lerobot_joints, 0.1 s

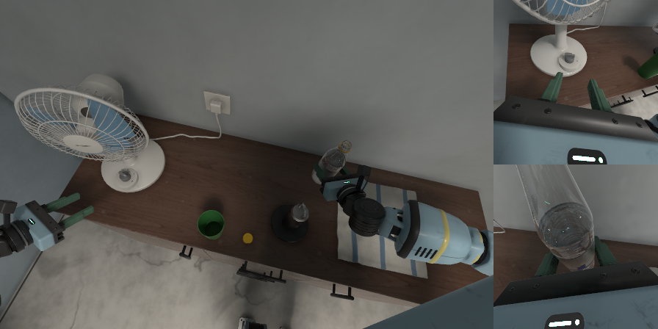R joints 117 16 -107 96 -161 55 -89, 643 37 108, 82 33 -47, 38 -92 2, 60. L joints 118 113 -106 80 -23 55 91, 353 689 118, 79 -35 -51, -41 -91 -2, 48. Torso joints 384. Camera 270 249 745, 44 5 -89, 22 -97 6
{"right_j1.pos": 117.3, "right_j2.pos": 16.1, "right_j3.pos": -107.3, "right_j4.pos": 96.1, "right_j5.pos": -161.1, "right_j6.pos": 54.6, "right_j7.pos": -88.8, "right_grip.pos": 55, "left_j1.pos": 118.1, "left_j2.pos": 113.4, "left_j3.pos": -106.0, "left_j4.pos": 79.6, "left_j5.pos": -23.4, "left_j6.pos": 54.6, "left_j7.pos": 90.6, "left_grip.pos": 44, "t1.pos": 384.5}

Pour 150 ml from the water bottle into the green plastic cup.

{"right_j1.pos": 117.5, "right_j2.pos": 22.5, "right_j3.pos": -107.1, "right_j4.pos": 106.6, "right_j5.pos": -163.3, "right_j6.pos": 54.0, "right_j7.pos": -90.4, "right_grip.pos": 46, "left_j1.pos": 118.1, "left_j2.pos": 113.4, "left_j3.pos": -105.9, "left_j4.pos": 79.6, "left_j5.pos": -23.5, "left_j6.pos": 54.6, "left_j7.pos": 90.6, "left_grip.pos": 44, "t1.pos": 384.6}
